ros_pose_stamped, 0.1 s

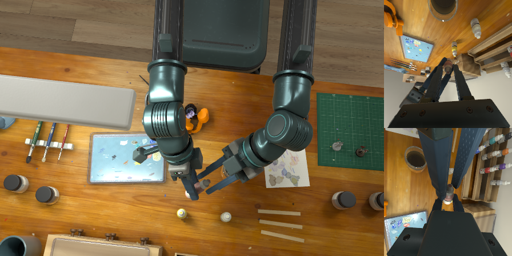R 961 -23 144, 40 28 -87, 91 2 42, 23. L 946 3 173, 36 -56 -75, 79 61 -7, 27. Camera 1051 -17 955, -28 -4 -96, -12 99 0
right_pose: {position: {x: 0.9614, y: -0.0232, z: 0.1435}, orientation: {x: 0.654, y: 0.712, z: 0.248, w: 0.055}}
right_gripper: {position: 0.0229}
left_pose: {position: {x: 0.9456, y: 0.0033, z: 0.1725}, orientation: {x: 0.401, y: 0.845, z: -0.186, w: 0.301}}
left_gripper: {position: 0.0273}

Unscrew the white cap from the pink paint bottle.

right_pose: {position: {x: 0.9614, y: -0.0232, z: 0.1437}, orientation: {x: 0.654, y: 0.712, z: 0.247, w: 0.055}}
right_gripper: {position: 0.0000}
left_pose: {position: {x: 0.9455, y: 0.0032, z: 0.1720}, orientation: {x: 0.607, y: 0.712, z: -0.100, w: 0.339}}
